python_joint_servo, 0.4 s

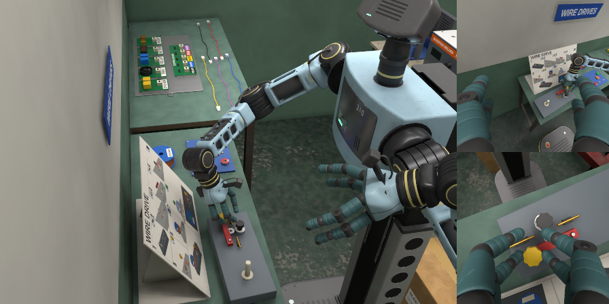R joints 53 19 -68 75 76 -96 -19, 422 -52 91, -37 14 -92, 35 94 0, 21, tips 18 -19 131, 19 19 131, -19 20 131, -19 -20 131. L joints -23 57 84 138 -67 90 -83, 328 332 510, 74 -44 -51, -45 -89 10, 112, tips 19 66 131, 19 -66 131, -19 -66 131, -19 66 131. Torso joints 785. Base. Camera 596 837 1056, -15 -77 -62, -98 18 1
right.servo_j([0.921, 0.331, -1.185, 1.313, 1.334, -1.677, -0.333])
right.gripper.move(0.021)
right.move_thumb(0.018, -0.019, 0.131)
right.move_index(0.019, 0.019, 0.131)
right.move_middle(-0.019, 0.020, 0.131)
right.move_ring(-0.019, -0.020, 0.131)
left.servo_j([-0.395, 0.997, 1.462, 2.417, -1.163, 1.568, -1.445])
left.gripper.move(0.112)
left.move_thumb(0.019, 0.066, 0.131)
left.move_index(0.019, -0.066, 0.131)
left.move_middle(-0.019, -0.066, 0.131)
left.move_ring(-0.019, 0.066, 0.131)
torso.move(0.785)
base.move(0.000, 0.000, 0.000)

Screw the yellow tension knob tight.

right.servo_j([0.652, 0.533, -0.977, 1.695, 1.117, -1.370, 0.750])
right.gripper.move(0.022)
right.move_index(0.019, 0.018, 0.130)
right.move_middle(-0.019, 0.011, 0.128)
right.move_ring(-0.019, -0.011, 0.129)
left.servo_j([-0.395, 0.998, 1.461, 2.416, -1.164, 1.567, -1.444])
